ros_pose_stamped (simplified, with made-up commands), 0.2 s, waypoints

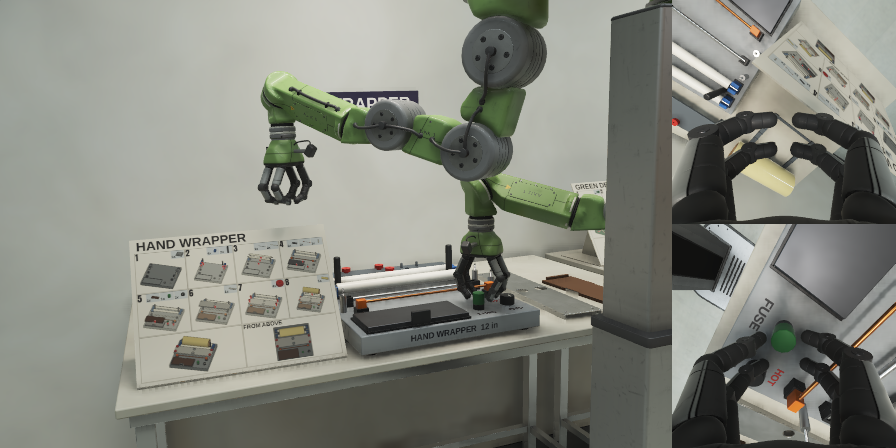R 357 69 85, -1 0 -100, 82 57 -1, 38, tips 18 -27 147, 18 27 147, -18 27 147, -18 -27 147. L 497 493 311, 0 0 -100, -57 82 0, 14, tips 18 15 131, 18 -15 131, -18 -15 130, -18 15 131. Base. Camera -747 775 462, 94 -30 -15, -31 -95 -4
right_pose: {position: {x: 0.3575, y: 0.0690, z: 0.0847}, orientation: {x: -0.461, y: -0.887, z: 0.002, w: 0.002}}
right_gripper: {position: 0.0378}
right_thumb: {thumb_x: 0.0179, thumb_y: -0.0268, thumb_z: 0.1467}
right_index: {index_x: 0.0184, index_y: 0.0270, index_z: 0.1467}
right_middle: {middle_x: -0.0184, middle_y: 0.0266, middle_z: 0.1468}
right_ring: {ring_x: -0.0184, ring_y: -0.0266, ring_z: 0.1466}
left_pose: {position: {x: 0.4972, y: 0.4926, z: 0.3110}, orientation: {x: 0.297, y: -0.955, z: -0.001, w: 0.001}}
left_gripper: {position: 0.0137}
left_thumb: {thumb_x: 0.0184, thumb_y: 0.0150, thumb_z: 0.1305}
left_index: {index_x: 0.0184, index_y: -0.0147, index_z: 0.1305}
left_middle: {middle_x: -0.0184, middle_y: -0.0146, middle_z: 0.1304}
left_ring: {ring_x: -0.0184, ring_y: 0.0152, ring_z: 0.1306}
base: {forward: 0.0000, left: 0.0000, turn_left: 0.000}

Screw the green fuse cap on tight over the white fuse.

right_pose: {position: {x: 0.3635, y: 0.0759, z: 0.0851}, orientation: {x: -0.246, y: -0.969, z: 0.004, w: 0.002}}
right_thumb: {thumb_x: 0.0179, thumb_y: -0.0266, thumb_z: 0.1466}
right_index: {index_x: 0.0184, index_y: 0.0271, index_z: 0.1467}
right_middle: {middle_x: -0.0184, middle_y: 0.0265, middle_z: 0.1470}
right_ring: {ring_x: -0.0184, ring_y: -0.0261, ring_z: 0.1460}
left_pose: {position: {x: 0.4973, y: 0.4927, z: 0.3110}, orientation: {x: 0.297, y: -0.955, z: -0.001, w: 0.001}}
left_thumb: {thumb_x: 0.0184, thumb_y: 0.0153, thumb_z: 0.1305}
left_index: {index_x: 0.0184, index_y: -0.0145, index_z: 0.1304}
left_middle: {middle_x: -0.0184, middle_y: -0.0147, middle_z: 0.1303}
left_ring: {ring_x: -0.0184, ring_y: 0.0153, ring_z: 0.1305}
base: {forward: 0.0001, left: 0.0001, turn_left: 0.000}
